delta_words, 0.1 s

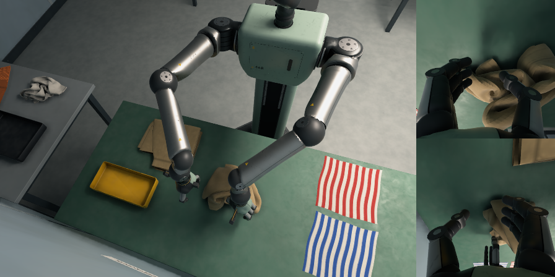R -193 1126 352, -1 100 0, 34 0 94, 60, tips 0 -40 145, 23 38 146, 0 38 146, -23 38 146. L 23 1212 288, 1 100 0, -87 1 50, 51, tips 0 35 145, 23 -34 146, 0 -34 146, -23 -34 146. Base. Camera 1280, -9 88 47, 100 10 0

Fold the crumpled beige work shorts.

R up 1 close 1t500500500i500500501m500500501r500500501 L down 19 away 2 tipaway 0 close 4t500498501i500501500m500501500r500501500 B500500500
